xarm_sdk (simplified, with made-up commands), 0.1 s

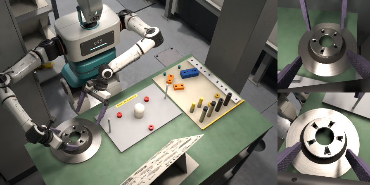R 443 -369 77, -13 48 -87, 97 26 0, 124. L 407 -224 127, 22 -59 -77, -93 -36 1, 124. Base. Camera 1218 -507 1414, -49 37 -79, 56 83 3
right.set_servo_cartesian([442.8, -369.1, 76.8, 180.0, -29.9, 105.0])
right.set_gripper_position(827)
left.set_servo_cartesian([406.5, -223.9, 127.1, 179.5, -39.3, -68.5])
left.set_gripper_position(821)
base.move(0.0, 0.0, 0.0)

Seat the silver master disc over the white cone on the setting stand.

right.set_servo_cartesian([443.1, -369.2, 77.2, 179.9, -30.0, 105.0])
left.set_servo_cartesian([413.1, -253.5, 97.7, 180.0, -43.5, -73.1])
base.move(0.1, 0.0, 0.0)
